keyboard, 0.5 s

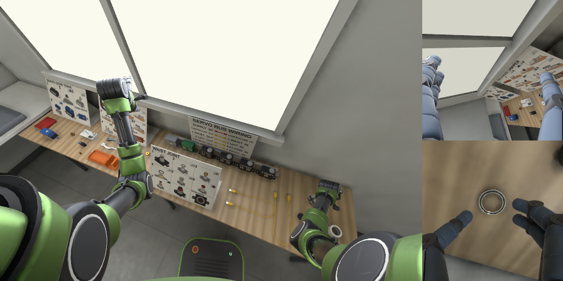R 614 966 276, -1 100 0, -99 -1 -17, 53, tips 0 -36 145, 12 34 147, -12 34 146. L -372 497 630, -22 41 89, 10 91 -39, 126, tips 0 75 145, 12 -74 147, -12 -74 147. Base. Camera 1747, 0 81 59, 100 0 0

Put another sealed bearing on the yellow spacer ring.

R> f22 w1
